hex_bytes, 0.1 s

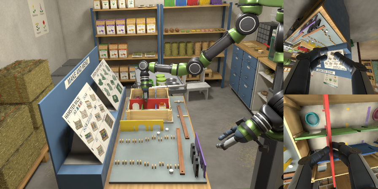R 3 705 1500, 4 99 15, 3 -15 99, 0, tips 0 -8 144, 12 8 146, -12 8 146. L 262 495 677, -47 73 50, -67 7 -74, 15, tips 0 17 145, 12 -15 146, -12 -15 146. Base. Camera 1710, -2 40 91, 100 4 0

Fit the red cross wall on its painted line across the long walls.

8067EF877800800800FFF800800800800800800800800800800800800800800800E0E800800800800800800800800800800800800
